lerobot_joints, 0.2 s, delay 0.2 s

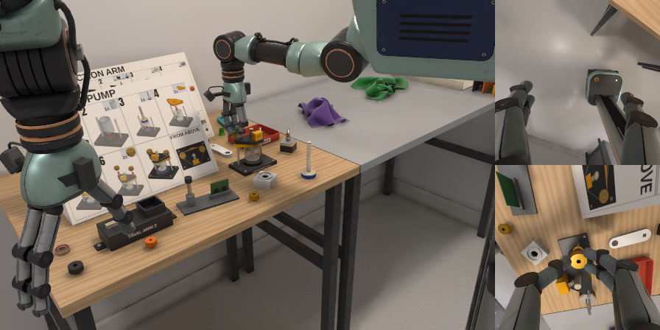R joints 31 15 62 13 -94 29, 569 -367 117, 0 0 -100, 80 -59 0, 17, tips 0 -18 145, 12 16 146, -12 17 146. L joints -40 133 126 -85 34 -41, 376 356 265, 0 0 -100, 0 -100 0, 126, tips 0 75 145, 12 -74 147, -12 -74 147. Torso joints 862. Base. Camera 4 639 586, 42 -79 -45, -89 -45 -5
{"right_j1.pos": 30.5, "right_j2.pos": 15.2, "right_j3.pos": 62.5, "right_j4.pos": 13.0, "right_j5.pos": -93.8, "right_j6.pos": 29.4, "right_grip.pos": 14, "right_thumb_x.pos": 0.0, "right_thumb_y.pos": -17.6, "right_thumb_z.pos": 145.2, "right_index_x.pos": 11.5, "right_index_y.pos": 16.1, "right_index_z.pos": 146.0, "right_middle_x.pos": -11.5, "right_middle_y.pos": 16.8, "right_middle_z.pos": 146.4, "left_j1.pos": -39.9, "left_j2.pos": 132.8, "left_j3.pos": 125.6, "left_j4.pos": -84.9, "left_j5.pos": 34.3, "left_j6.pos": -40.9, "left_grip.pos": 100, "left_thumb_x.pos": 0.0, "left_thumb_y.pos": 75.1, "left_thumb_z.pos": 145.4, "left_index_x.pos": 11.5, "left_index_y.pos": -74.1, "left_index_z.pos": 146.5, "left_middle_x.pos": -11.5, "left_middle_y.pos": -74.1, "left_middle_z.pos": 146.5, "t1.pos": 862.2, "forward.pos": 0.0, "left.pos": 0.0, "turn_left.pos": 0.0}

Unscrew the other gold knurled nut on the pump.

{"right_j1.pos": 30.7, "right_j2.pos": 15.5, "right_j3.pos": 62.2, "right_j4.pos": 13.2, "right_j5.pos": -93.6, "right_j6.pos": -22.8, "right_grip.pos": 2, "right_thumb_x.pos": 0.0, "right_thumb_y.pos": -7.6, "right_thumb_z.pos": 141.7, "right_index_x.pos": 11.5, "right_index_y.pos": 10.8, "right_index_z.pos": 144.4, "right_middle_x.pos": -11.5, "right_middle_y.pos": 9.2, "right_middle_z.pos": 144.0, "left_j1.pos": -40.0, "left_j2.pos": 133.0, "left_j3.pos": 125.6, "left_j4.pos": -84.8, "left_j5.pos": 34.2, "left_j6.pos": -40.9, "left_grip.pos": 100, "left_thumb_x.pos": 0.0, "left_thumb_y.pos": 75.2, "left_thumb_z.pos": 145.4, "left_index_x.pos": 11.5, "left_index_y.pos": -74.1, "left_index_z.pos": 146.5, "left_middle_x.pos": -11.5, "left_middle_y.pos": -74.1, "left_middle_z.pos": 146.5, "t1.pos": 862.2, "forward.pos": -0.1, "left.pos": -0.2, "turn_left.pos": 0.0}
